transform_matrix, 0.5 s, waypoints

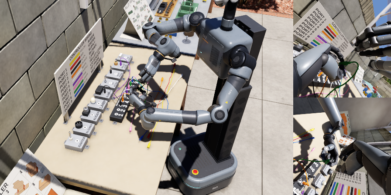R 535 -8 305, 50 -36 -79, 59 81 0, 25, tips 17 26 124, 25 68 125, 6 68 124, -13 40 67. L 546 -25 225, -60 -80 4, -79 57 -23, 0, tips 16 -34 107, 25 -55 109, 6 -45 64, -14 -43 57. Base. Camera 1090 1214 1361, -32 -67 -66, -91 41 3
right matrix: -0.636 0.589 0.499 0.535 0.462 0.808 -0.365 -0.008 -0.618 -0.001 -0.786 0.305; gripper: 0.025; thumb: 0.017 0.026 0.124; index: 0.025 0.068 0.125; middle: 0.006 0.068 0.124; ring: -0.013 0.040 0.067
left matrix: -0.163 -0.786 -0.596 0.546 0.164 0.574 -0.802 -0.025 0.973 -0.228 0.035 0.225; gripper: 0.000; thumb: 0.016 -0.034 0.107; index: 0.025 -0.055 0.109; middle: 0.006 -0.045 0.064; ring: -0.014 -0.043 0.057
base: 0.000 0.000 0.000

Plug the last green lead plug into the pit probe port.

right matrix: -0.623 0.595 0.509 0.539 0.459 0.804 -0.379 -0.008 -0.634 -0.003 -0.773 0.242; thumb: 0.017 0.026 0.123; index: 0.025 0.068 0.124; middle: 0.006 0.068 0.125; ring: -0.013 0.041 0.066
left matrix: -0.164 -0.786 -0.596 0.547 0.163 0.574 -0.803 -0.025 0.973 -0.229 0.034 0.225; thumb: 0.019 -0.044 0.103; index: 0.024 -0.046 0.103; ring: -0.013 -0.043 0.057
